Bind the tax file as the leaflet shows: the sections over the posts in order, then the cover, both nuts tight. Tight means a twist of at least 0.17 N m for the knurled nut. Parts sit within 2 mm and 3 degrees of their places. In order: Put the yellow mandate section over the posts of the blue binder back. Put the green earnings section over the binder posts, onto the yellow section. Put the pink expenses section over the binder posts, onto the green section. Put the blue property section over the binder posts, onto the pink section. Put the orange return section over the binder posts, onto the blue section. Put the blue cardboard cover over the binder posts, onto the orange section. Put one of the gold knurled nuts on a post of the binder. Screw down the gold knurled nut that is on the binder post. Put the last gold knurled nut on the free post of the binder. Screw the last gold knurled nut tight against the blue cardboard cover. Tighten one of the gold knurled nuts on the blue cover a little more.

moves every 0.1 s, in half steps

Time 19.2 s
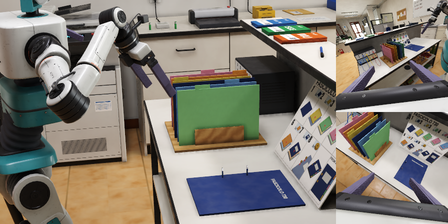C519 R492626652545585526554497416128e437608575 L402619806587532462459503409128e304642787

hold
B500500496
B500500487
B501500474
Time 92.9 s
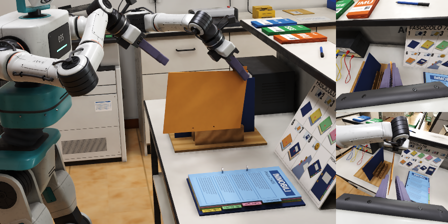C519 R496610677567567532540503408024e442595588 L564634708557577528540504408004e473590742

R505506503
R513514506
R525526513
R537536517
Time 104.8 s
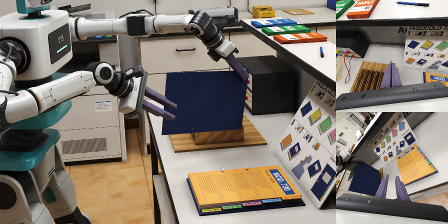C519 R501636634570558541485568428024e394609559 L564634708557577528540503408002e474592742

R492462564472478490500
R493462563472478490500
R493462563472478490500e568496522
R492462564471478489500e569488526
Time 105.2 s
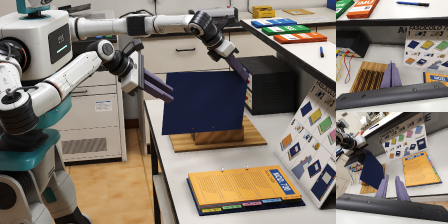C519 R500628648568562539503551414024e409610563 L564635708557577528540503408002e474592742

R492462564471480489500
R492462564472480490500
R492462564472478490500
R493460563472478490500
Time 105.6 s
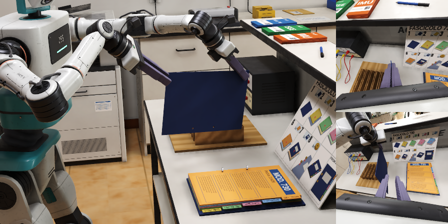C519 R498619662568564536521529407024e425606572 L564634708557577528540503408002e474592742

R493462561472478490500
R492464559473480490500
R493466555476482491500
R495472544481486494500
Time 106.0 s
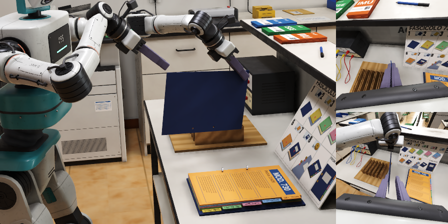C519 R496611674567567533536509407024e439597583 L564634708557577528540503408002e474592742

R497482528486490496500
R498492513
R499498504499498498500
hold
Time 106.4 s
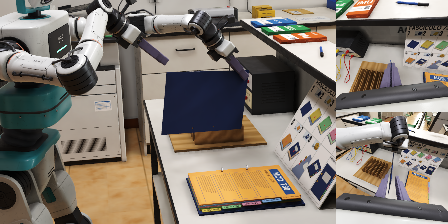C519 R496610677567567532540504408024e442594587 L564634708557577528540503408002e474592742

hold
R500500500500500500500
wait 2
R505504503
R513512506
R525526513
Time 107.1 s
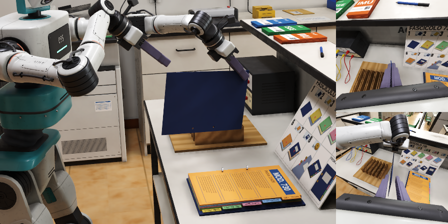C519 R498612678567567532540504408024e443595588 L564634708557577528540503408002e474592742

R537538517
R547546520
R549550522
R545544521e509520514
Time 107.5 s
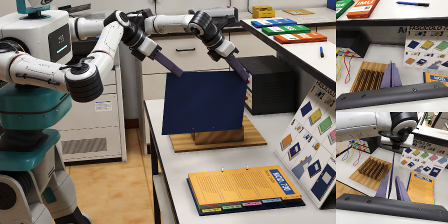C519 R508622683567567532540504408024e445601592 L564634708557577528540503408002e474592742

R535536516
R522522510
R510512505
R505504503
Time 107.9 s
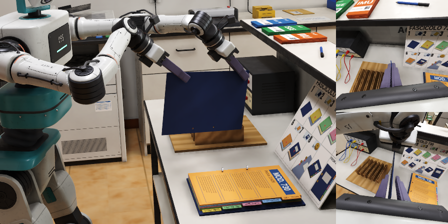C519 R512626685567567532540504408024e447603594 L564635708557577528540503408002e474592743

hold
hold
R498500501500498500476
hold
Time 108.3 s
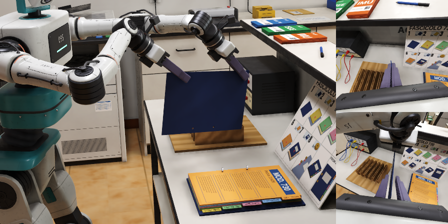C519 R512627685567567532541504409024e446603594 L564634708557577528540503408002e474592743

hold
hold
hold
R500498500
L500500500500500500522
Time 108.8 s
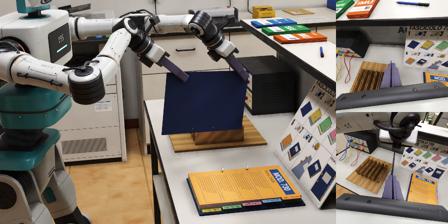C519 R513627685567567532540504409002e446603594 L564634708557577528540503408002e474592743

hold
hold
hold
L498498501
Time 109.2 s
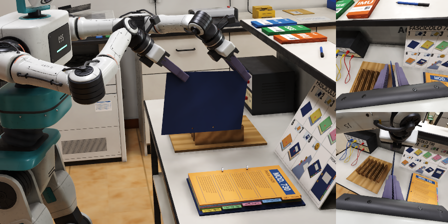C519 R512627685567567532541504409002e446603594 L564634708557577528540503408024e474592742

L495490497
L490476495
L482456491
L477438495500502500500
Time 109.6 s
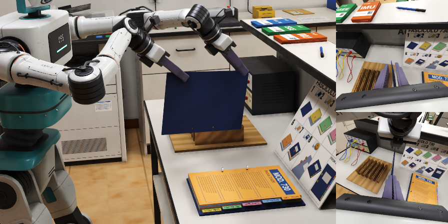C519 R513627685567567532541504409002e446603594 L561627707558577528540503408024e473589743

L477430508500506494500
R501500497502502499500 L482436529501510489500
R506506492506502500500 L493462557502516487500
R510514480511502503500 L500490576502522487500
